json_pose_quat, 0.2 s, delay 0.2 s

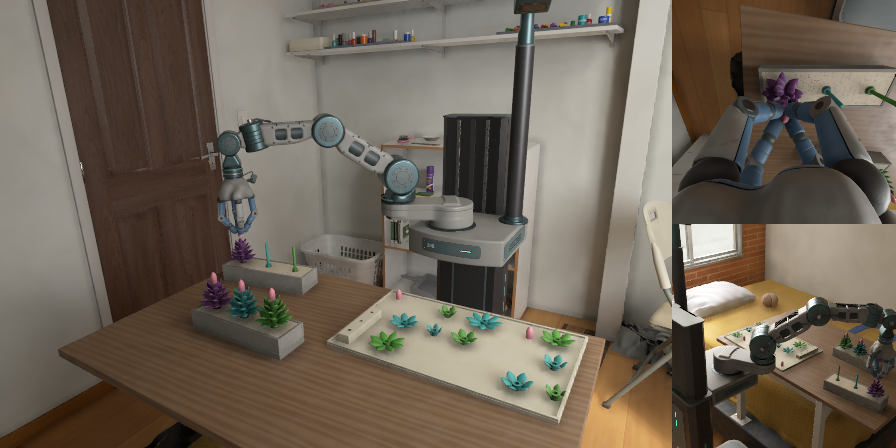R 480 -515 165, -1 1 -100, 60 80 0, 11, tips 0 -15 157, 15 0 157, 0 15 158, -15 0 157. Base. Camera 1450 539 601, -78 -55 -30, -57 82 -4
{"arm": {"position": [0.480, -0.515, 0.165], "rotation": [0.005, -0.317, -0.949, -0.003], "gripper": 0.011, "thumb": [0.000, -0.015, 0.157], "index": [0.015, 0.000, 0.157], "middle": [0.000, 0.015, 0.158], "ring": [-0.015, 0.000, 0.157]}, "base": [0.000, 0.000, 0.000]}

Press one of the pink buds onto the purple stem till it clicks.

{"arm": {"position": [0.480, -0.516, 0.163], "rotation": [0.003, -0.318, -0.948, 0.000], "gripper": 0.000, "thumb": [0.000, -0.011, 0.155], "index": [0.008, 0.000, 0.154], "middle": [0.000, 0.008, 0.154], "ring": [-0.010, 0.000, 0.154]}}
